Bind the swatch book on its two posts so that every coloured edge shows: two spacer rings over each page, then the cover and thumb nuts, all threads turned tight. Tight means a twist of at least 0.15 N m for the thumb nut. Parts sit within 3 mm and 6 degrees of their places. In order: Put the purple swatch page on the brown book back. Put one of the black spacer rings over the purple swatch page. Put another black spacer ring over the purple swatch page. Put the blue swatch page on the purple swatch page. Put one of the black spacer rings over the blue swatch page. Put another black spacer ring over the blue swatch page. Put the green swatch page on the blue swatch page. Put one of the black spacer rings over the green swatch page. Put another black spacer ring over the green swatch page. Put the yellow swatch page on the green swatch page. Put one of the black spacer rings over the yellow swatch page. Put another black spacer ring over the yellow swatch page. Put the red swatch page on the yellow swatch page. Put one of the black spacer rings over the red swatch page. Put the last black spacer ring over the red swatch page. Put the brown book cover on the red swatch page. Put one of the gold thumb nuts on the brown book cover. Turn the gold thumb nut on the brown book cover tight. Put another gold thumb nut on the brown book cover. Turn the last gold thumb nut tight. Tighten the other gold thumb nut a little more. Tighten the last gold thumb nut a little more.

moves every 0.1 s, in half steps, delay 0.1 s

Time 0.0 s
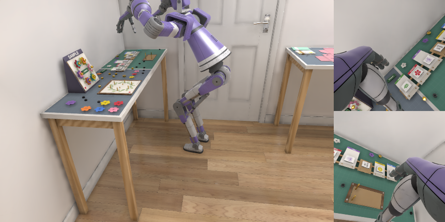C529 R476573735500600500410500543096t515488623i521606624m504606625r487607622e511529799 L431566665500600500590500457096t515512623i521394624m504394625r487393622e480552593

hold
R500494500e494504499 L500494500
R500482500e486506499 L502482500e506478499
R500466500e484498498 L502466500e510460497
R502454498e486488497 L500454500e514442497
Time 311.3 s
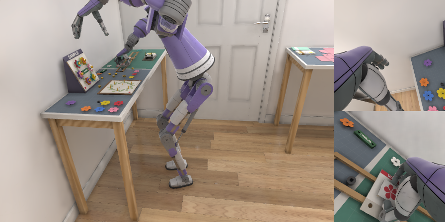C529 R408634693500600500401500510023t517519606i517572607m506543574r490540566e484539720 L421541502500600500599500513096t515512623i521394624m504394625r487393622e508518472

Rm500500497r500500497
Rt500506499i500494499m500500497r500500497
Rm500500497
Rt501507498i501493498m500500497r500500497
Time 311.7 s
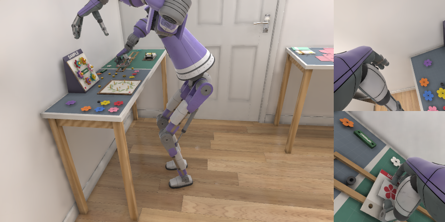C529 R408634693500600500401500510021t516521606i517572607m506543570r490540562e484539720 L421541502500600500599500513096t515512623i521394624m504394625r487393622e508518472

Rm500500497r500501497
hold
R500496500m500500497r500501498
R500492500
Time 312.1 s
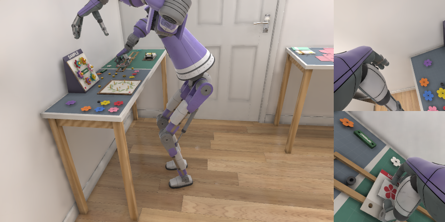C529 R408634693500600500401500510021t517521606i517572607m506543566r490541558e484539720 L421541502500600500599500513096t515512623i521394624m504394625r487393622e508518472

R500488500
R500484500m500501498r500501499
R500478500500502500500
R504468504500510500500
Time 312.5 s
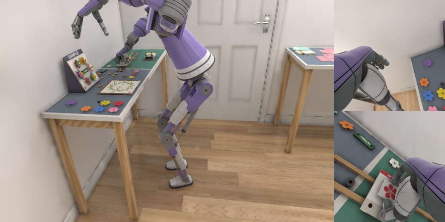C529 R408632693500600500401500510021t517521606i517572607m506544564r490542557e485538720 L421541502500600500599500513096t515512623i521394624m504394625r487393622e508518472

R511456511500524500500
R522452520500536500500
R533460530500540500500
R539472536500540500500e545492493
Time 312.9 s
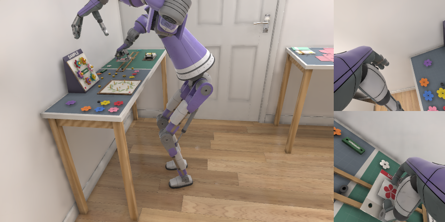C529 R411623695500600500403500525022t517521606i517572607m506544563r490543556e491535719 L421541502500600500599500513096t515512623i521394624m504394625r487393622e508518472

R542482541500540500500
R546488541500540500500
R546492541500538500500
R546492543500540500500
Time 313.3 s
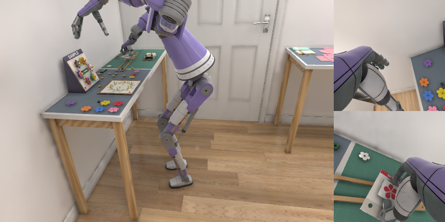C529 R420619703500600500414500552022t517521606i517572607m506544562r490543556e500532718 L421541502500600500599500513096t515512623i521394624m504394625r487393622e508518472

R546494543500540498500
R546494541500540498500
R546494543500540500500
R546494543500540500500
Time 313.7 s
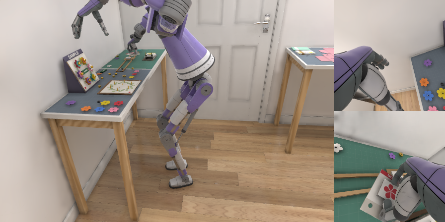C529 R429617712500600500433500574022t517521606i517572607m506544562r490543556e507530716 L421541502500600500599500513096t515512623i521394624m504394625r487393622e508518472

R546494543500540500500e529500489
R544494541500538498500
R546496541500538498500
R546494543500540500500
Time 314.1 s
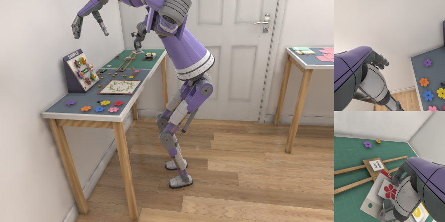C529 R439616721500600500457500590022t517521606i517572607m506544562r490543556e513529713 L421541502500600500599500513096t515512623i521394624m504394625r487393622e508518472

R544494543500540500500
R546494543502540500500
R546496543502540498500
R546496541500540498500e517504494
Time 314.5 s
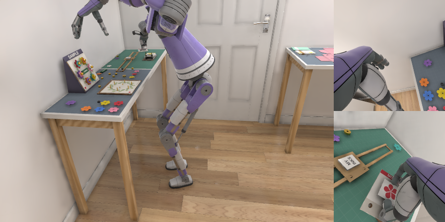C529 R447615729500600500481500598022t517521606i517572607m506544562r490543556e517528711 L421541502500600500599500513096t515512623i521394624m504394625r487393622e508518472

R544498541500538500500
R542506539500532500500
R539516536500524500500
R528518525500512500500
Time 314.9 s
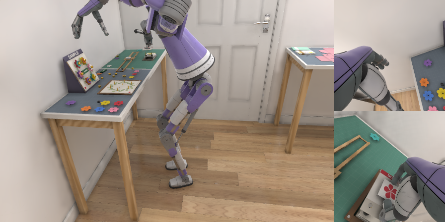C529 R457615737500600500509500600022t517521606i517572607m506544562r490543556e520529710 L421541502500600500599500513096t515512623i521394624m504394625r487393622e508518472

hold
hold
R500500500500500498500
hold
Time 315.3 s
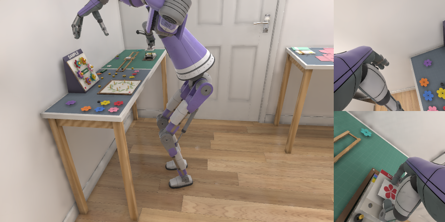C529 R461617741499600500517500599022t517521606i517572607m506544562r490543556e521529710 L421541502500600500599500513096t515512623i521394624m504394625r487393622e508518472

hold
R498502498
R497502494
R495504489502498502500
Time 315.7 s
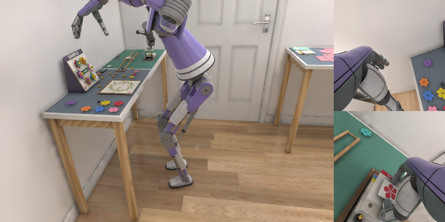C529 R461617741500600500517500599022t517521606i517572607m506544562r490543556e520529710 L421541502500600500599500513096t515512623i521394624m504394625r487393622e508518472

R495506489
R497506490
R497504490500498500500
R497504490
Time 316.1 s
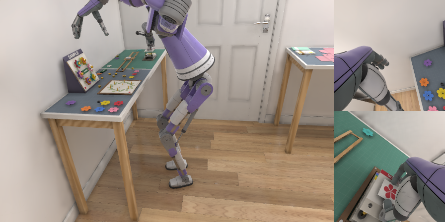C529 R461618739499600501516499599022t517521606i517572607m506544562r490543556e520529710 L421541502500600500599500513096t515512623i521394624m504394625r487393622e508518472

R497506492500498502500
R498506496
R500504500500500500500
R502504500
